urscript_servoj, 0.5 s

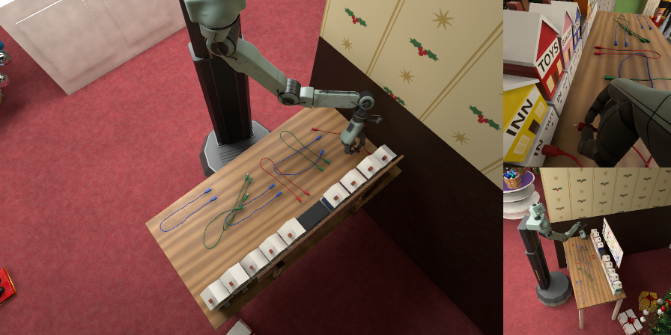R joints -63 36 60 -34 -101 149, 490 503 50, 42 30 -86, 19 -95 -24, 0, tips 21 42 130, 25 68 131, 8 54 76, -13 51 67. Torso joints 660. Base. Camera 989 -142 1485, -37 8 -92, 31 95 -4
servoj([-1.1080, 0.6308, 1.0470, -0.5932, -1.7552, 2.6051])
rq_move(255)
set_thumb([0.021, 0.042, 0.130])
set_index([0.025, 0.068, 0.131])
set_middle([0.008, 0.054, 0.076])
set_ring([-0.013, 0.051, 0.067])
set_torso([0.660])
set_base([0.000, 0.000, 0.0000])

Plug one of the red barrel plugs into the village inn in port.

servoj([-1.0804, 0.6886, 0.8831, -0.5788, -1.6467, 2.6344])
set_thumb([0.023, 0.059, 0.121])
set_index([0.029, 0.051, 0.118])
